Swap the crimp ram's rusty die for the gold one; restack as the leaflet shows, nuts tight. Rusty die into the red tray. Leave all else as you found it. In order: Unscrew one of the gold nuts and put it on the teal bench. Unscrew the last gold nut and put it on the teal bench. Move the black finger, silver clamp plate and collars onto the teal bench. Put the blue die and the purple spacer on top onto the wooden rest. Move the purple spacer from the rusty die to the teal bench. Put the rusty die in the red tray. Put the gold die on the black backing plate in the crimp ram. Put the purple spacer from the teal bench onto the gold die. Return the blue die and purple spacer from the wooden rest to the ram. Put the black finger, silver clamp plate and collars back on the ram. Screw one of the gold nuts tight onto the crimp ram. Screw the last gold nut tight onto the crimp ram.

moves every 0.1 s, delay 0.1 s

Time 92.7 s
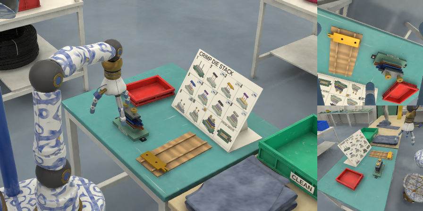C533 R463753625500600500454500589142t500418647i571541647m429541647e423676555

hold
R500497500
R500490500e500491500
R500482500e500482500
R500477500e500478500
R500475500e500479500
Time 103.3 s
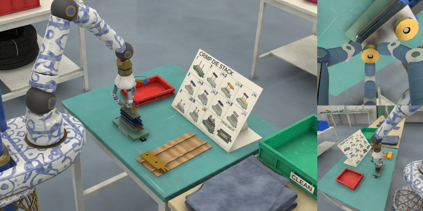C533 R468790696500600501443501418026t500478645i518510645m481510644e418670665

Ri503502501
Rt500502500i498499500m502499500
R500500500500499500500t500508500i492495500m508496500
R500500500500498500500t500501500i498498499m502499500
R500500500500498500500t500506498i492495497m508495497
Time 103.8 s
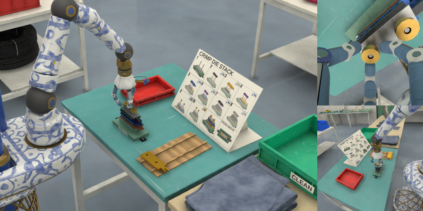C533 R468791696500600501444501417027t500479646i519511647m481511647e418670665

R500500500500498500500t500503500i497498500m503498500
R500500500500497500500i501501501m499501501
R500500500500495500500t500499501i499499500m501500500
R500500500500489500500t500504497i491495495m509495495
R500500500500482500500t500510495i484490491m516491492
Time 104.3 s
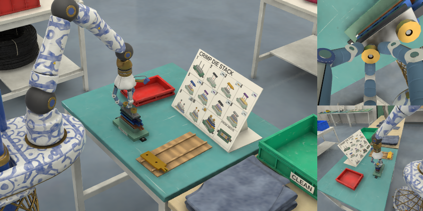C533 R468791696500600501453501412024t500481646i518511646m483510646e419670665

R500500500500470500500t500508496i487492493m512493494
R500499500500459500500i489492495
R500499500500450499500t500508496i488491494m512494494
R501499500500444499500t500510496i487490493m514493493
R501499500500442500500t500511495i485489491m516492492
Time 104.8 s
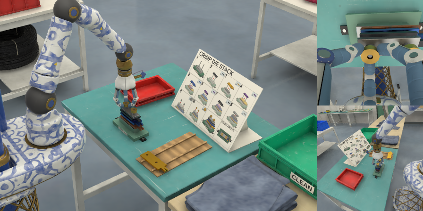C533 R468791696500600500531500405021t500481645i516511646m484509645e422669661

R500499500500442500500t500512494i485488490m517492491
R500499500500442500500
R500499500500441500500i485488491
R500499500500441500500
R500499500500441499500
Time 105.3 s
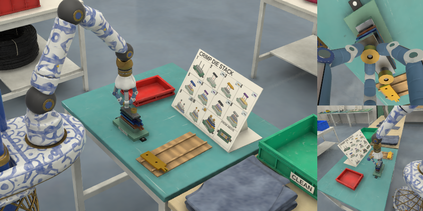C533 R468791696500600500596500474021t500481645i516510646m484509645e425669657

R500499500500442500500
R500499499500442500500e511501488
R500499499500442500500
R500499499499442500500
R500499499499442500500
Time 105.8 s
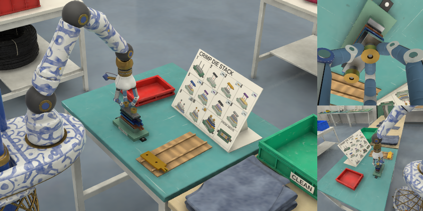C533 R468791696500600501567500574021t500482645i516510646m485509645e430669652

R500499499500442500500
R500499499500442500500
R500499499499442500500
R501499498499442500500t500511495i484488490m515490491
R501499498500442500500
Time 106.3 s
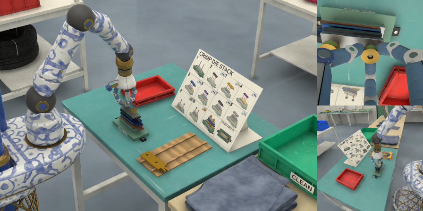C533 R467790696500600500464500593021t500482645i516510646m485509645e435670647

R501499498500442500500e513505486
R501500498499441500500
R501500498499441500500
R501499498500442500500
R501500498500442500500
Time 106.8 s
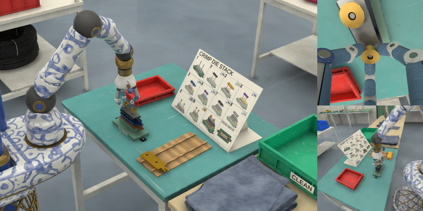C533 R467790696500600500400500510021t500482645i516510646m484509645e442673640

R502500498500446500500i486486490
R502500498499466500500
hold
R502500498500499500500
hold
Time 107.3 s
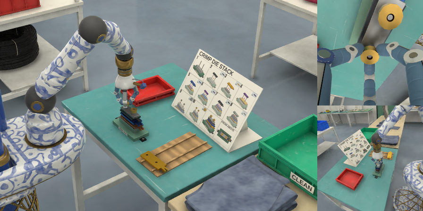C533 R467790696500600500414500449021t500482645i515510645m483509646e447676636

Ri487486491m518492490
R500500500500500500500
hold
R501500499
hold
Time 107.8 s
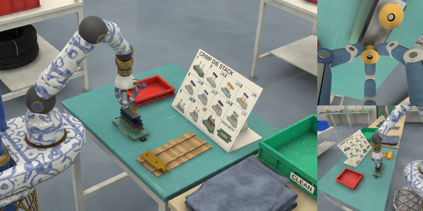C533 R467790696500600501414500448021t500481645i516509645m484509645e447676635

R500500500500500500500m516491491
hold
hold
hold
Ri486489491m515491492
R502500499500502500500t500505498i493494497m507496497
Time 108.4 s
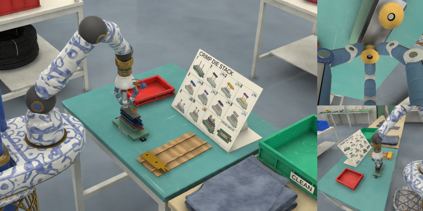C533 R467790696500600501414500448021t500481645i516509645m484509645e447676635

R502499499499507500500t500499500i500500501m500500501
R502499499500527500500i501500500m499500500
R501500499500548500500t500498500i501500499m499500499
R500500500500558500500t500498500i502501499m499499499
R500500501500560500500t500498500
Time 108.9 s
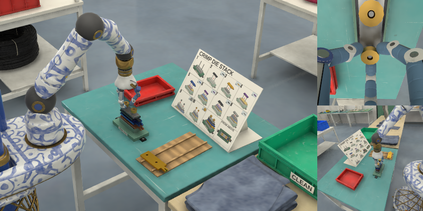C533 R467790696500600500400500495026t500479646i517509646m481512646e444674638

R500499500500560499500
R499499500500560500500
R499500501501560500500m500499499
R500500501500559500500t500499500i502501500m499500500
R500500500500559500500t500498501i502502501m498501501
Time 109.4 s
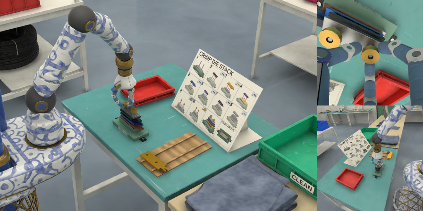C533 R467790696500600500463500593028t500477646i520511646m481510645e436671647

R500499500501560500500
R499499500501560500500i501501501m498502501
R499500500500559500500t500499500
R500500501500559500500i501500500
R500499501501559500500t500499500
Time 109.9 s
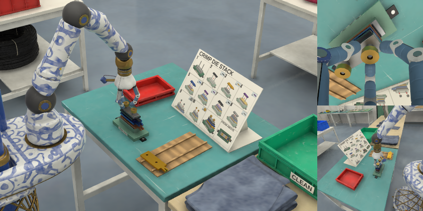C533 R467790696500600500568500573033t500475646i521512647m479512646e430669652

R499499500501559500500m499500500
R499500500500559501500
R499500500500559501500
R500500500500559500500
R500500500500559500500
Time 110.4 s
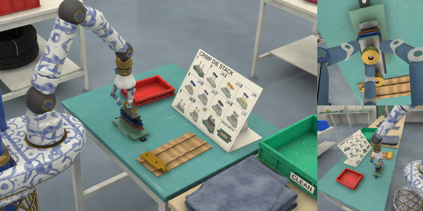C533 R467790696500600500598500481034t500475646i522512646m478512647e426669656

R499500501500559500500
R499500501500559500500
R499500500500559500500
R500500500500559500500
R500499500500559500500
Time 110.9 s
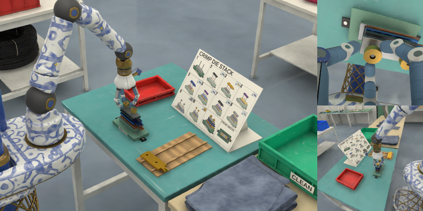C533 R467790696500600500526500403034t500475646i522512646m478512647e422669661

R500499501500559500500
R499500500500555500500
R499500500500535500500i500501500
hold
hold
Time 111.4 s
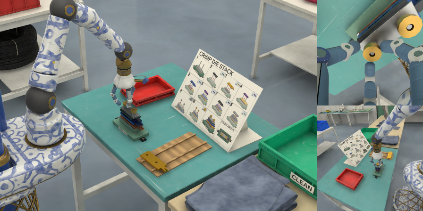C533 R467790696500600500443500418035t500475646i522513647m478512647e417670666

R500500500500500500500
hold
Rt500502500i498499500m502499500
R500500500500498500500t500505500i496497500m504498500
R500500500500497500500m504498500
R500500500500497500500t500505500i500499500m504498500
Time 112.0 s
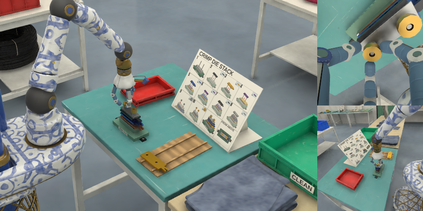C533 R467790696500600500444500417030t500478646i521512647m480511647e417670666

R500500500500495500500t500501500i498499499m501500500
R500500500500492500500t500502499i494496498m504498498
R500500500500486500500t500505497i490494495m508496496
R500500500500470500500t500502499i494496498m504498498
R500499501500454500500t500502499i495495497
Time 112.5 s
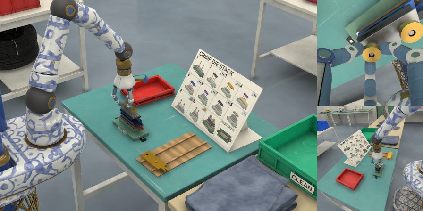C533 R467790696500600500461500408022t500482645i518512646m485509645e418670665

R500499501500446500500t500503499i494493497m503498499e510498488
R500499501500443499500t500504498i493492496m505497497
R501499501501441499500t500504498i492491495m507496497
R501499502500441500500t500505498i491490495m508496496
R501499502500441500500t500505498i490489494m510495495
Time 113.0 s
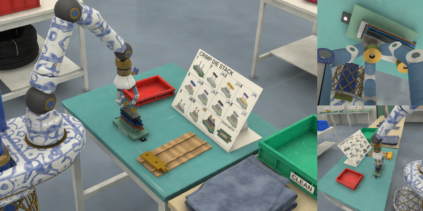C533 R467790696500600500560500420022t500483645i517513646m484509645e422669660

R500499502500441500500i491489495
R500499502500441500500m512495495
R500499503500441500500i492489495
R499499503501442500500
R499499503501441500500i493489495m512496495
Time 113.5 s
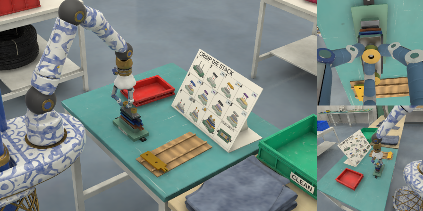C533 R467790696500600500599500517022t500482645i516512646m483508646e427669656

R499500503500441500500i494489495m513497494
R499500502500441500500
R498499502500441500500e511502488
R498500502500441500500
R498500502500441500500i494492496
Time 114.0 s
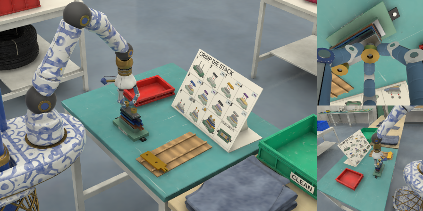C533 R468790696500600500519500598022t500481646i516510646m483508645e433670649

R497500501500441500500
R497500500499442500500
R497500500499441500500
R498500500499441501500
R498500499499441501500
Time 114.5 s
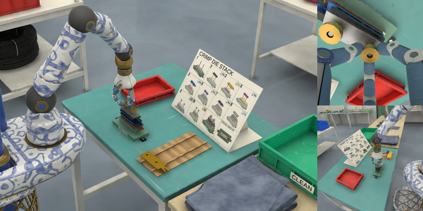C533 R467790697500600500421500561021t500480646i517510646m484508645e438671644

R498500499500442500500t499508496
R499500499500442500500
R499500499499441501500e516509484
R500500498499445501500
R500500498500466500500t499508497i491493496m509497496
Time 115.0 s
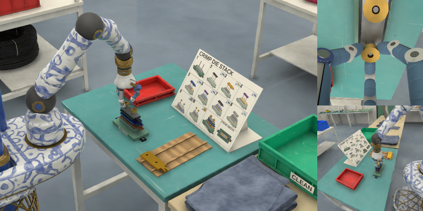C533 R467790697500600500405500468021t500481645i518510646m485508645e444674638

R500500499500488500500
hold
hold
R500500499500502500500t499505498i493494497m507497497
R500500499500506500500t500502499i498498499m503499499
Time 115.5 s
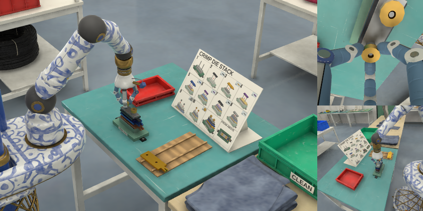C533 R467790697500600500414500449021t500481645i518510646m485509645e446676636

R500500499500526500500t500499500i501500500m499500500
R500500499501548500500t500499500i501501500m499501500
R500500499501559500500t500498500i501502500m498501500
R500500499500560500500i502502500m498501500
R499499500500559500500
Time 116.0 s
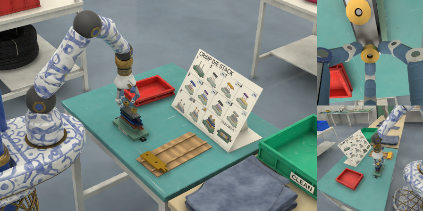C533 R467790696500600501402500519026t500478646i520511646m483510645e442673640

R500499500500560500500
R500500500500559500500
R500499501501559500500
R499499501501559500500t500499500m499501500
R499500500500559500500
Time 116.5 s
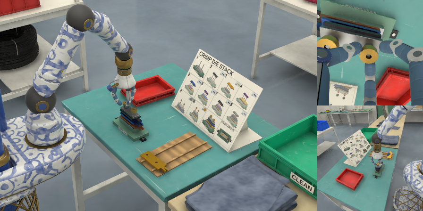C533 R467790697500600501474499597029t500477646i521512646m482511645e435670647

R500500500500559501500
R500499500500560500500
R500499500500559500500t500501500
R499500500501559500500m500499500
R500500500501559500500
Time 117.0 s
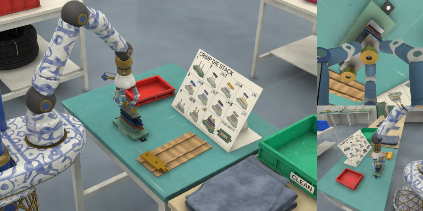C533 R467790697500600500576500565031t500477646i521512646m480512645e430669652

R500500500500559500500m501498500
R499500500500559500500m501498499
R499500500500560500500m501498499
R500499500501559500500m501498499
R500500501501559500500
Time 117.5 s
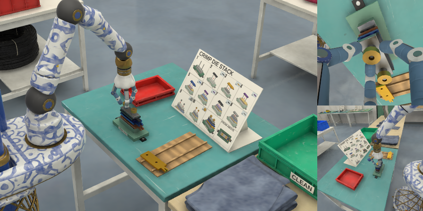C533 R467790696500600500592500460030t500478646i521512646m480512645e425669657

R499500500500559501500m502498499
R500500500500559501500m501500500
R500500500500559500500
R499500500500559500500
R499499500500559500500t500498500m498501501
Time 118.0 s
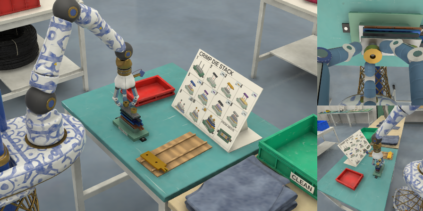C533 R467790696500600501504501400029t500478646i522512646m481510645e420669662

R500499500500555501500m498501501
R500500501500535500500
hold
hold
hold
